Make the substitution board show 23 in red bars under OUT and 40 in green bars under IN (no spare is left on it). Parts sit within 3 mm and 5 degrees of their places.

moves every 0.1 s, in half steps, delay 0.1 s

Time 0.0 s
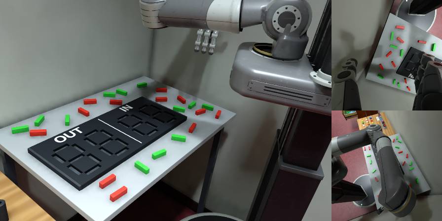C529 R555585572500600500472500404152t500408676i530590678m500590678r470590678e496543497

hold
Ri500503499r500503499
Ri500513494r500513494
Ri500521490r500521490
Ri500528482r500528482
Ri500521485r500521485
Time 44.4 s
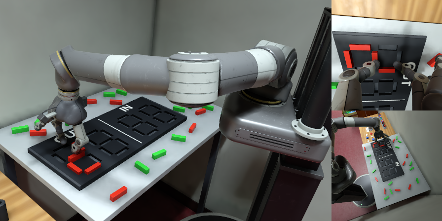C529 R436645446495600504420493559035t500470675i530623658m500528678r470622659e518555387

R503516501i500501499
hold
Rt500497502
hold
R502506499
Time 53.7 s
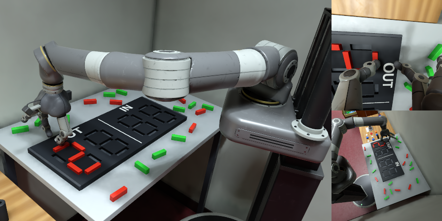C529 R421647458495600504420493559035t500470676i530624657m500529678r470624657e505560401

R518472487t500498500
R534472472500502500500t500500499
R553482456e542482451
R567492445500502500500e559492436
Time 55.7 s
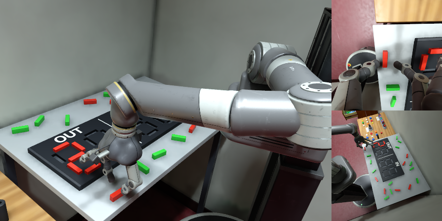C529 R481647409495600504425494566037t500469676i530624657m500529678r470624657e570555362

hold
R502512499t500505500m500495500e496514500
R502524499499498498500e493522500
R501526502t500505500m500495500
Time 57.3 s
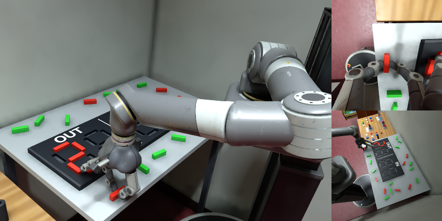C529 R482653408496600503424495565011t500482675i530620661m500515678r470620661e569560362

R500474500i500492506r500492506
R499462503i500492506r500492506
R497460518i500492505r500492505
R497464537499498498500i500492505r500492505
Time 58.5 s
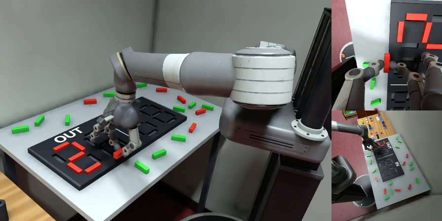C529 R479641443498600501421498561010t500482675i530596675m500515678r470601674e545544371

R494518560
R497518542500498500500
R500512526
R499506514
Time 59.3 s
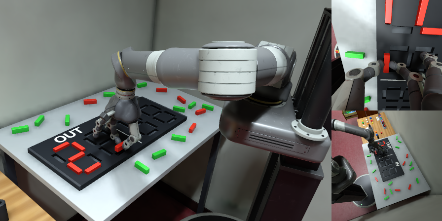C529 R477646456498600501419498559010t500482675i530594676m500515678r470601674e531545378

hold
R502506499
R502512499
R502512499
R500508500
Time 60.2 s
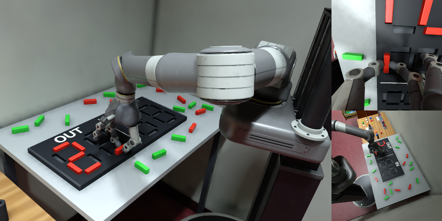C529 R478649456498600501419498559010t500482675i530594676m500515677r470601674e531547378

hold
R500504500
hold
hold
R500502500t500505498m500492497
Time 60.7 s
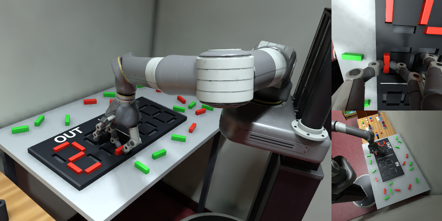C529 R478649456498600501419498559010t500482675i530594676m500515677r470601674e531549378

R500500500t500499500m500499500
R500498500t500498500m500501500
R500494500t500497500m500503500
R495484503t500497500m500504500
R489474509503500501500t500492500i500509496m500508500r500507496
R482474516504500502500t500491500i500519490m500510500r500514491
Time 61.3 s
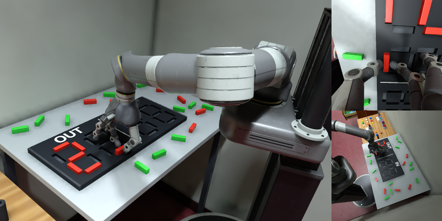C529 R477648456498600501419498559016t500479676i530594676m500518678r470601674e531547378

R475480520502500503500t500492500i500518490r500518487
R475492520502500503500i500516490m500505500r500516488
R479502515502500503500i500513490r500512491
R490510506502500503500i500511492r500507494
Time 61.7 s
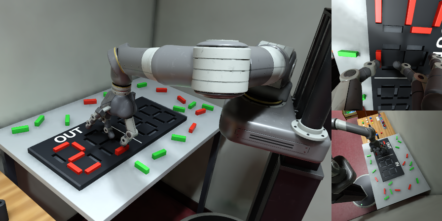C529 R472644460496600503419495559034t500470676i530613666m500528678r470617663e528546380

R500516500t500499500i500508494m500501500r500504497e501522495
R503520498
R503520498i500501499
hold
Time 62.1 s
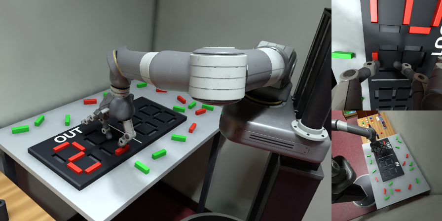C529 R471646461495600504420493559035t500471675i530624657m500529678r470624657e528549380

Rt500497501i500501499
R500508500t500496502i500502498
hold
R500506500t500495502
R500494500t500495502i500503497
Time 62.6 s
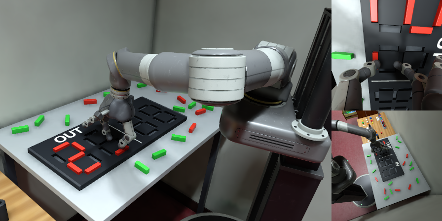C529 R471647461495600504420494559034t500471675i530623659m500529678r470624657e527549380

R503482501t500495502
R511474510499500503500t500498501
R522474521497498502500t500501499
R538482535495496503500t500502499
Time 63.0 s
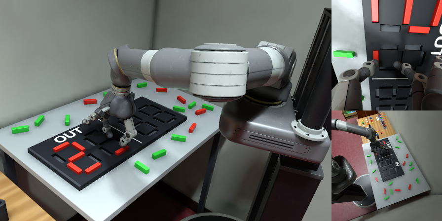C529 R472644462494600504420493559039t500467677i530622659m500529678r470624657e528546380

R551490546493494504500e477468528
R560494552491494505500e470466535
R562498556491494505500e461462547
R566500558491494505500e455460560
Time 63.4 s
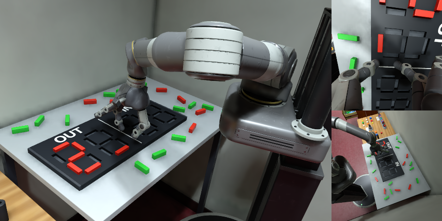C529 R483641471491600498417493556037t500468676i530622659m500529678r470624657e524538386

R567500560491494505500e451460572
R568500562490494504500e444464586
R568500562490494504500
R569500563490494504500
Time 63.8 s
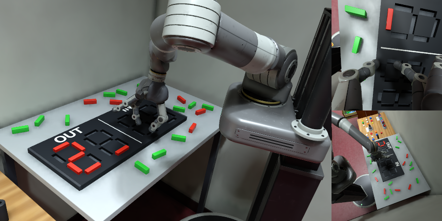C529 R497641484487599491415494552037t500468676i530622659m500529678r470624657e513529402

R571500567490494504500
R572500568492494502500e457476629
R573500566492494502500e465482631
R578500558492494502500e477482636
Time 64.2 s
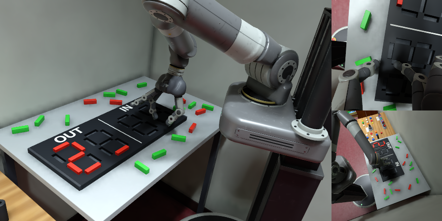C529 R513641498484597483413494549037t500468676i530622659m500529678r470624657e502522429

R585502551490494504500e488484638
R586510541490496504500e495496634
R583518532492496502500e501506624
R568520519494496501500
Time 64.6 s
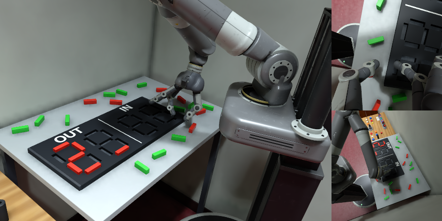C529 R531642509481595475411494545037t500468676i530622659m500529678r470624657e499518460

R551520506496496500500
R534514494
R520508487
R510502489
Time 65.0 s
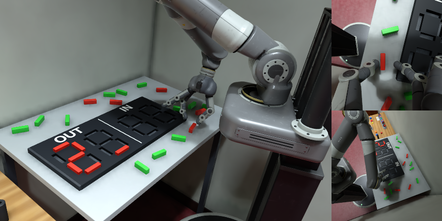C529 R543646511481594471410495543037t500468676i530622659m500529678r470624657e500520477

R504500495
hold
hold
R498514501498496501500t500505500i500502498m500495500
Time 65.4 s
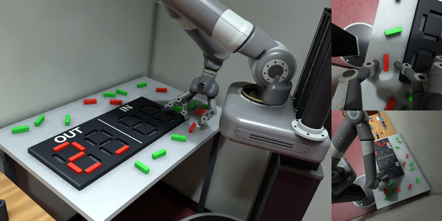C529 R544646510481594472410495543037t500468676i530622659m500529678r470624657e500520477

R497528502498492501500
R497528502t500505500e488530512
R500522500500498500500t500505500i500503497m500495500
R502516499t500505500m500496500
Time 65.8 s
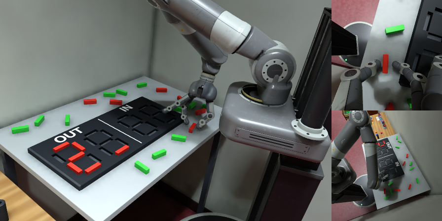C529 R544651510482594470408495540028t500473676i530621660m500524678r470624657e498524480

R500508500t500505500m500496500
R500504500t500505500m500495500
Rt500505500
Rt500505500m500495500
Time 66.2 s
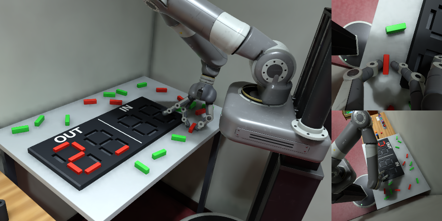C529 R544653510482594470408495540018t500478676i530621660m500519678r470624657e498527481

Rt500505500m500495500
Rt500501500m500499500
Rt500504498i500503498m500494497r500499501
R500498500t500508496i500499501m500487494r500495504
R500494500t500511495i500494505m500482492r500492507
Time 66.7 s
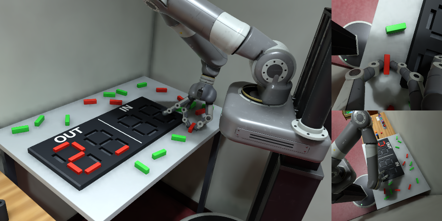C529 R544653510482594470408495540013t500481676i530621660m500517678r470624657e498527481

R500488500i500492506r500492507
R500476500i500491507r500492506
R497464499i500492506r500492506
R477458497500502500500i500492505r500492505
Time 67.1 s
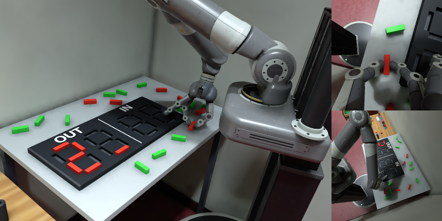C529 R544650510482594470408495539010t500482675i530614666m500516677r470616665e499524480

R455460495r500492505e503470435
R431470479499504498500
R416480462499506498500i500495503r500493504
R408490453500508500500i500493504r500493504
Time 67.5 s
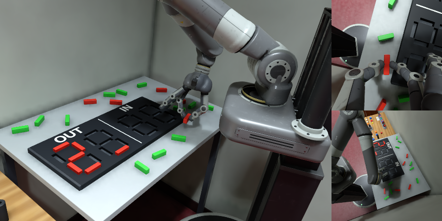C529 R535642508482594470409496541010t500482675i530606671m500516677r470607671e500517466

R406498450500508500500e502508391
R405500448500508500500r500495502e506516395
R405500448498508501500e512514404
R406500450498508501500i500498501r500497501e515514413
